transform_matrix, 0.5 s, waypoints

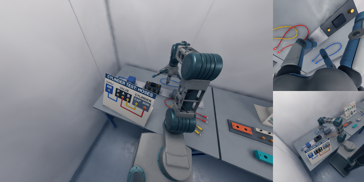R 591 90 985, -2 -4 -100, 100 -3 -2, 19, tips 0 -19 157, 123 0 138, 0 19 158, -124 0 138. Base. Camera 11 185 1544, 57 18 -80, 30 -96 0
matrix: 0.031 0.999 -0.018 0.591 0.999 -0.032 -0.041 0.090 -0.041 -0.016 -0.999 0.985; gripper: 0.019; thumb: 0.000 -0.019 0.157; index: 0.123 0.000 0.138; middle: 0.000 0.019 0.158; ring: -0.124 0.000 0.138
base: 0.000 0.000 0.000

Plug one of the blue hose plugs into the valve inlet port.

matrix: -0.062 0.998 -0.003 0.681 0.996 0.062 -0.064 -0.063 -0.064 -0.007 -0.998 0.913; index: 0.123 0.000 0.139; middle: 0.000 0.018 0.157; ring: -0.124 0.000 0.139
